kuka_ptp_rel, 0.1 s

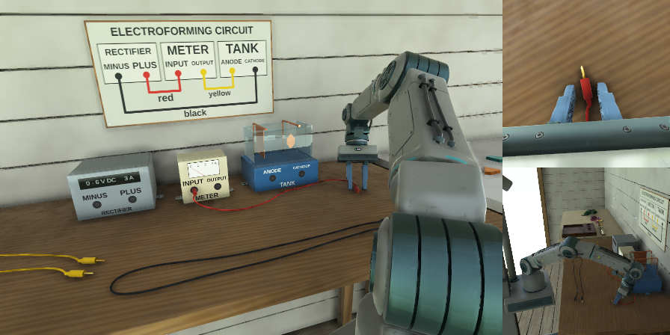R joints 53 58 25 59 -18 94 -170, 484 -376 17, -35 30 -89, 65 76 0, 30. Torso joints 455. Base. Camera -65 273 347, 84 -45 -31, -48 -87 -5

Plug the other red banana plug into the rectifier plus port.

PTP_REL {A1 0.00, A2 0.17, A3 -0.04, A4 -0.07, A5 -0.05, A6 -0.09, A7 -0.04}
